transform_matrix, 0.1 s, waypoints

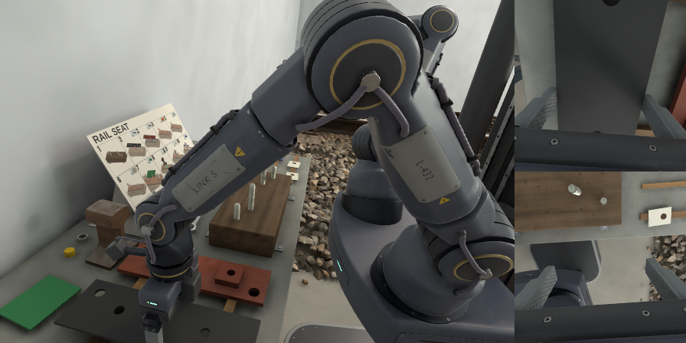R 253 -322 285, 0 0 -100, -15 -99 0, 110. L 496 226 50, 0 0 -100, -17 -99 0, 103. Base. Camera 368 584 514, 2 -91 -42, -100 -5 8
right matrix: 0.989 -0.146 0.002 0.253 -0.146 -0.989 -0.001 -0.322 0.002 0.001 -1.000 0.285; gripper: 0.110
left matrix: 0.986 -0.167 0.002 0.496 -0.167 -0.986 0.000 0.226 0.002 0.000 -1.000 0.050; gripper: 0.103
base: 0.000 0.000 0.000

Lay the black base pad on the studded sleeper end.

right matrix: 0.989 -0.146 0.002 0.253 -0.146 -0.989 -0.001 -0.321 0.002 0.001 -1.000 0.286
left matrix: 0.986 -0.167 -0.001 0.493 -0.167 -0.986 0.002 0.215 -0.002 -0.002 -1.000 0.072; gripper: 0.093
